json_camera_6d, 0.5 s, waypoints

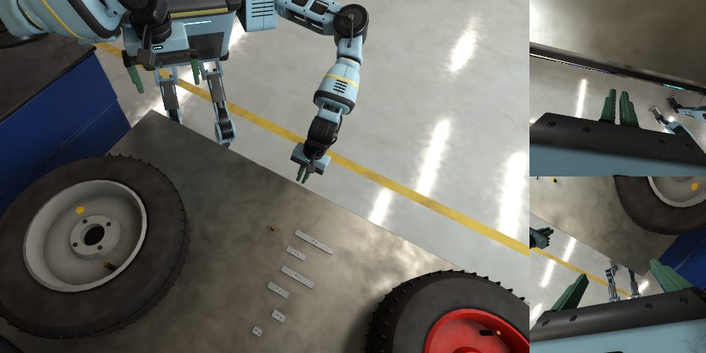R -211 -207 644, -7 48 88, -96 21 -19, 110. L 125 6 985, -19 65 73, -87 -45 18, 8. Camera 974, 7 -48 -88
{"right": {"position": [-0.211, -0.207, 0.644], "rotation": [0.276, 0.854, -0.441, -0.959, 0.211, -0.191], "gripper": 0.110}, "left": {"position": [0.125, 0.006, 0.985], "rotation": [-0.449, 0.608, -0.654, -0.874, -0.451, 0.180], "gripper": 0.008}}

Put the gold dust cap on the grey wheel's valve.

{"right": {"position": [-0.211, -0.208, 0.644], "rotation": [0.277, 0.854, -0.441, -0.958, 0.211, -0.192], "gripper": 0.110}, "left": {"position": [0.137, -0.040, 0.922], "rotation": [-0.449, 0.613, -0.650, -0.874, -0.451, 0.179], "gripper": 0.036}}
